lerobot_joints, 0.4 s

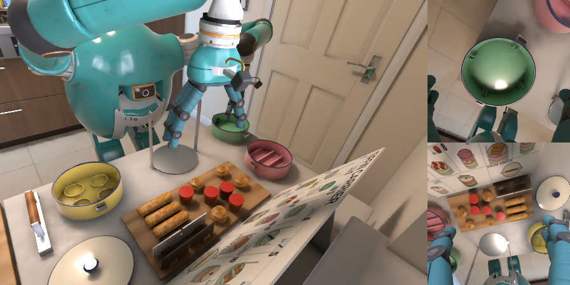R joints 139 41 -76 53 -75 109 -36, 604 -85 1067, 1 0 -100, -15 -99 0, 126, tips 0 -75 146, 12 74 147, -12 74 147. L joints 120 100 -76 139 -72 86 7, 356 263 904, 1 -1 -100, 52 -85 1, 126, tips 0 94 133, 12 -93 134, -12 -93 134. Torso joints 357. Camera 862 -325 1283, -58 58 -57, 64 76 12
{"right_j1.pos": 139.3, "right_j2.pos": 41.2, "right_j3.pos": -76.3, "right_j4.pos": 52.7, "right_j5.pos": -75.0, "right_j6.pos": 108.9, "right_j7.pos": -36.0, "right_grip.pos": 100, "right_thumb_x.pos": 0.0, "right_thumb_y.pos": -75.0, "right_thumb_z.pos": 145.5, "right_index_x.pos": 11.5, "right_index_y.pos": 73.8, "right_index_z.pos": 146.7, "right_middle_x.pos": -11.5, "right_middle_y.pos": 73.8, "right_middle_z.pos": 146.7, "left_j1.pos": 119.9, "left_j2.pos": 99.9, "left_j3.pos": -76.1, "left_j4.pos": 138.7, "left_j5.pos": -71.7, "left_j6.pos": 86.0, "left_j7.pos": 7.3, "left_grip.pos": 100, "left_thumb_x.pos": 0.0, "left_thumb_y.pos": 94.2, "left_thumb_z.pos": 132.5, "left_index_x.pos": 11.5, "left_index_y.pos": -93.4, "left_index_z.pos": 134.3, "left_middle_x.pos": -11.5, "left_middle_y.pos": -93.4, "left_middle_z.pos": 134.3, "t1.pos": 356.8}

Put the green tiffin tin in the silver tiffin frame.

{"right_j1.pos": 139.3, "right_j2.pos": 41.1, "right_j3.pos": -76.3, "right_j4.pos": 52.6, "right_j5.pos": -75.1, "right_j6.pos": 109.0, "right_j7.pos": -36.1, "right_grip.pos": 100, "right_thumb_x.pos": 0.0, "right_thumb_y.pos": -74.9, "right_thumb_z.pos": 145.6, "right_index_x.pos": 11.5, "right_index_y.pos": 73.6, "right_index_z.pos": 146.8, "right_middle_x.pos": -11.5, "right_middle_y.pos": 73.6, "right_middle_z.pos": 146.8, "left_j1.pos": 119.1, "left_j2.pos": 99.6, "left_j3.pos": -76.5, "left_j4.pos": 139.0, "left_j5.pos": -72.7, "left_j6.pos": 85.4, "left_j7.pos": 7.6, "left_grip.pos": 100, "left_thumb_x.pos": 0.0, "left_thumb_y.pos": 91.0, "left_thumb_z.pos": 135.7, "left_index_x.pos": 11.5, "left_index_y.pos": -91.9, "left_index_z.pos": 135.3, "left_middle_x.pos": -11.5, "left_middle_y.pos": -92.0, "left_middle_z.pos": 135.3, "t1.pos": 356.8}
